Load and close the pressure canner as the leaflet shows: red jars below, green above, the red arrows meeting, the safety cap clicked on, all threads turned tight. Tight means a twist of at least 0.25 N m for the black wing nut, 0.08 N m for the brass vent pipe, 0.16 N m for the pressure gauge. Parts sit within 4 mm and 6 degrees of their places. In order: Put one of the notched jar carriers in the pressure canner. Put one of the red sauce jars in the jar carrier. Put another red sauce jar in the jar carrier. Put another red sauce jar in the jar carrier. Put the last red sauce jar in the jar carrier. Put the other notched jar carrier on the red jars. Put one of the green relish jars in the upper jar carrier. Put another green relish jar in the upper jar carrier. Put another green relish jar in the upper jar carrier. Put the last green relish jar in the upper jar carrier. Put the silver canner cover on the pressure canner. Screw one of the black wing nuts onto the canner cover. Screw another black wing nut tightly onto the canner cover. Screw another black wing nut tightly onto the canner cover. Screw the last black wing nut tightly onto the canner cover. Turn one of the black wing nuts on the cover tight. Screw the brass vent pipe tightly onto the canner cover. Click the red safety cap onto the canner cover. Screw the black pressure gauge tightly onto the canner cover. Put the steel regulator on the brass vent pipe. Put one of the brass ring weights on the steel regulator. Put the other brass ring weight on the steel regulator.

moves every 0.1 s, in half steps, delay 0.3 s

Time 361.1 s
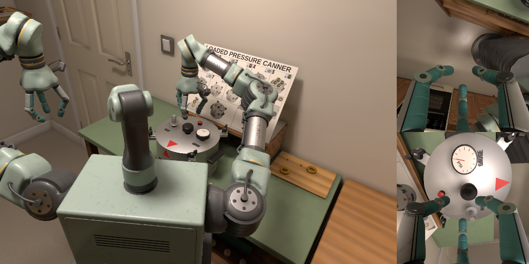C536 R492635472500600499403499477057t500463647i532518646m469518647e545599435 L387613424500600500599500517041t500529646i525486646m475486646e338586385

R629498452500504500500
R632498453499506498500
R632498453
R632498453497504499500
R629498452500504500500
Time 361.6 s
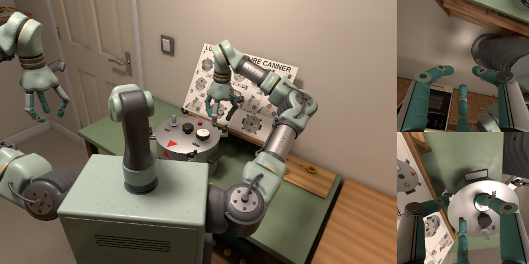C536 R520635462499600500402499480060t500462647i533519647m467519647e571601424 L386613424500600500599500517041t500529646i525486646m475486646e338586385

R629498452500504500500
R630498453500504500500
R629500456500504500500
R630504458500504500500
R631514466499504498500
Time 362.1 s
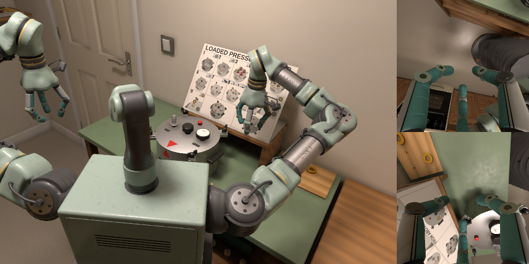C536 R547635452499600499401499483060t500462647i533519647m467519647e591601407 L387613424500600500599500517041t500529646i525486646m475486646e338586385

R631524475499506498500
R626538490
R622552500502504499500
R615566514502504499500
R609574526
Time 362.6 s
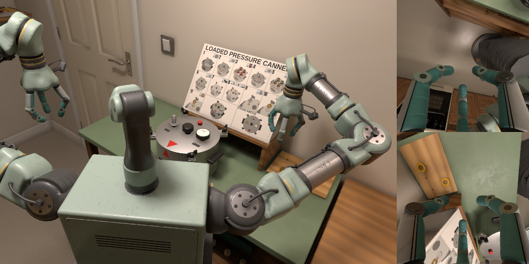C536 R575638445499600499401499487060t500462647i533519647m467519647e604604388 L387613424500600500599500517041t500529646i525486646m475486646e338586385

R599580534501504497500
R594584538501504497500
R593586539501506497500
R591590540
R580596535502504499500
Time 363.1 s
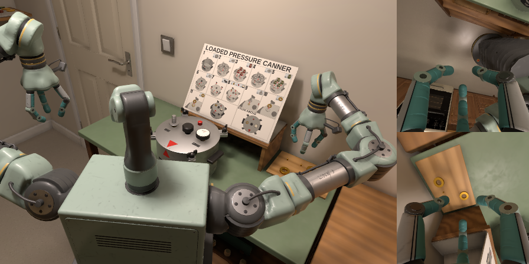C536 R599653450499600500401499489060t500462647i533519647m467519647e608611382 L387613424500600500599500517041t500529646i525486646m475486646e338586385

R566604528
R545602518502502499500
R526590511
R510558504
R502528499
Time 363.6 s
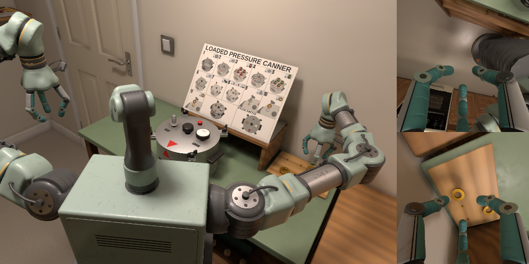C536 R616674457499600500400499492060t500462647i533519647m467519647e607619387 L387613424500600500599500517041t500529646i525486646m475486646e338586385

hold
hold
hold
hold
hold
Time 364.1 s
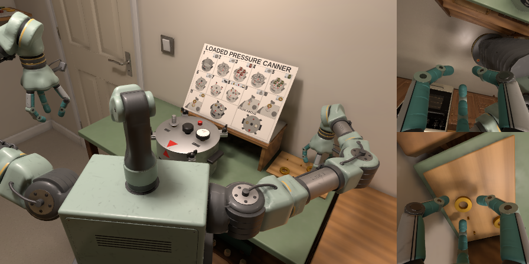C536 R619684458500600500400500493060t500462647i533519647m467519647e607625389 L387613424500600500599500517041t500529646i525486646m475486646e338586385

hold
R497496499
hold
R496496500
R497496499
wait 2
R497506499t500504500i496498500m504498500
R496516502t500505500
R496524502t500505500i496498500m505497500
R498524501t500505500i496497500m504497500
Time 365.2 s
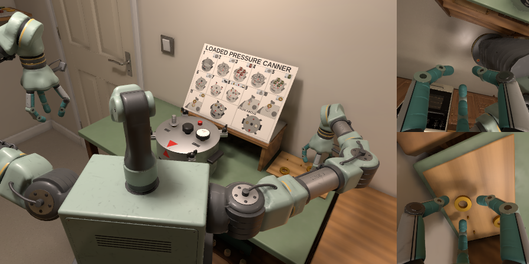C536 R618684459500600500400500493060t500462647i533519647m467519647e607625389 L387613424500600500599500517041t500529646i525486646m475486646e338586385

R499516498t500505500i496497500m504497500
Rt500505500i496498500m505498500
R499500498499500498500t500505500i496498500m505498500
Rt500505500i496498500m505498500
Rt500505500i496498500m504497500
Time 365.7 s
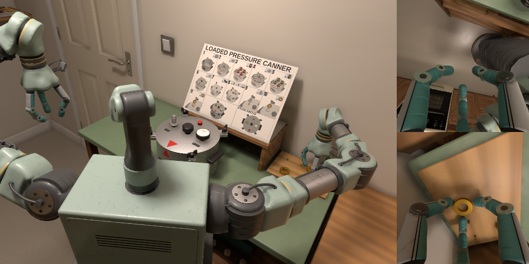C536 R618689459500600500400500493045t500470647i527515647m473515647e606627389 L387613424500600500599500517041t500529646i525486646m475486646e338586385

Rt500505500i496498500m504497500
Rt500502499i498499499m502499499
Rt500504498i494496498m506497498
Rt500507497i490494496m510494496
Rt500509496i488493495m511493495
R498496496m511494495
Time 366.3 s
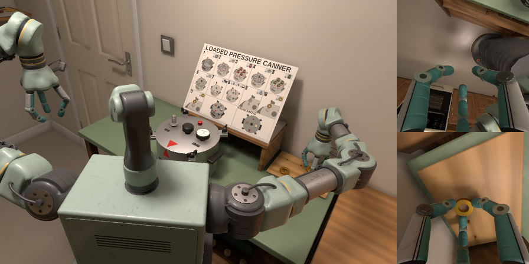C536 R618689459500600500400500493035t500476647i523514647m478513647e606627390 L387613424500600500599500517041t500529646i525486646m475486646e338586385

R499488498i489493495
R499468498t500508497
R497442497500498500500
R485412495500494500500
R468392492500488500500
R445384489500484500500
